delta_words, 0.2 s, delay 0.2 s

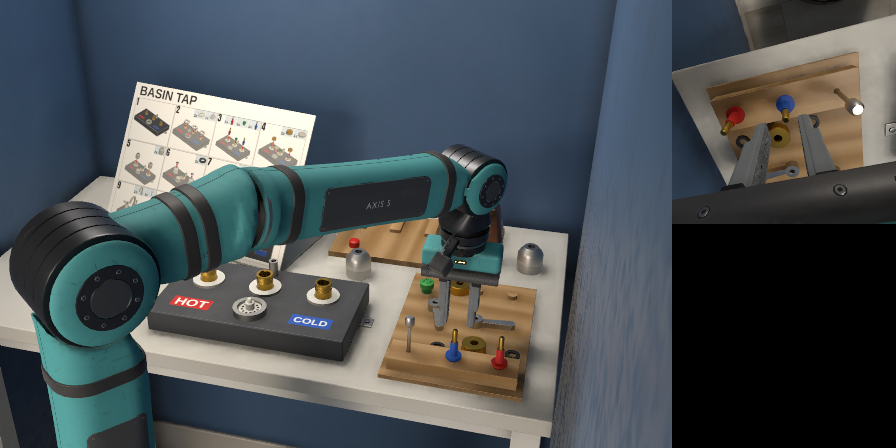R 179 726 1057, 0 100 0, -96 0 27, 29. Camera 837, 0 47 88, 100 0 0

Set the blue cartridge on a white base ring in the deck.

R left 3 down 27 away 1 tipaway 0
